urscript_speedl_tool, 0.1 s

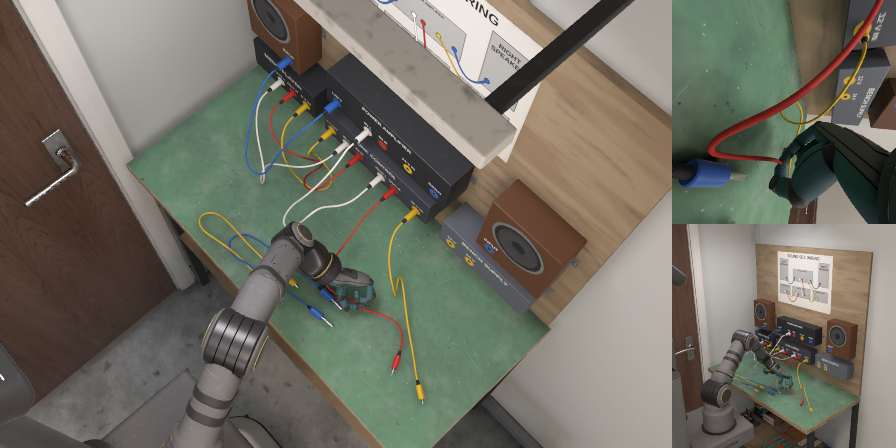R 47 1563 467, 14 77 -63, 98 0 22, 0, tips 15 32 90, 16 42 91, 6 38 52. Base. Camera 1593, 0 92 39, 100 0 0

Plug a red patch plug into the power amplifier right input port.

speedl(in_tool([0.010, -0.074, -0.017, -0.27, 0.01, -0.37]), a=5)
rq_move(255)
set_thumb([0.000, 0.000, 0.000])
set_index([0.000, 0.000, 0.000])
set_middle([0.000, 0.000, 0.000])
set_base([0.000, 0.000, 0.00])
